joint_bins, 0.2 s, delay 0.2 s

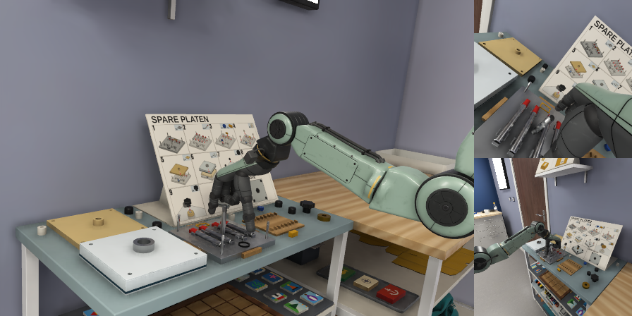R joints -6 15 93 -1 -71 2, 677 81 57, 1 0 -100, 100 8 1, 78, tips 20 -10 148, 19 122 149, 8 53 90, -14 49 80. Torso joints 706. Base. Camera -4 691 377, 73 -66 -19, -65 -75 9

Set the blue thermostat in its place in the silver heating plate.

128 130 132 126 122 131 148 128 134 128 128 122 128 128 128 128 128 128 128 128 128 128 128
